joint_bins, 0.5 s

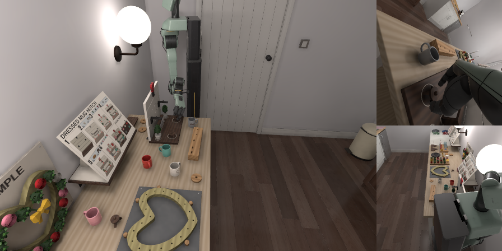R joints -98 8 121 -12 -88 -23, 59 521 58, 39 13 -91, -32 95 0, 31, tips 19 21 149, 19 91 150, 8 52 89, -13 49 78. Torso joints 549. Base. Camera 62 1828 896, -6 -81 -58, -100 7 -1

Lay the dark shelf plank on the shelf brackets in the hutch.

128 131 131 128 121 127 69 128 128 128 128 128 128 128 128 128 128 128 128 128 128 128 128
